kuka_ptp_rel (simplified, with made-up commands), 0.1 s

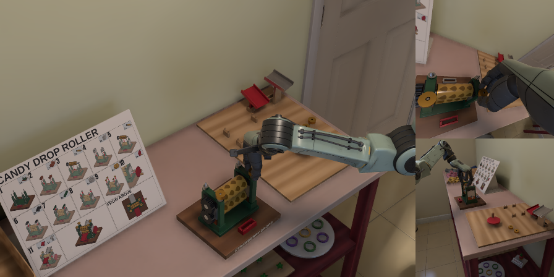R joints -48 22 88 -39 -105 77, 539 322 172, 1 0 -100, 76 -65 0, 18, tips 19 37 148, 31 74 150, 8 75 149, -14 52 68. Torso joints 829. Base. Camera -198 1321 1358, 51 -56 -66, -74 -67 0

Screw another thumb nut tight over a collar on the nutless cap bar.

PTP_REL {A1 0.04, A2 -0.50, A3 0.76, A4 0.12, A5 0.78, A6 -1.63}
GRIP(18.6)
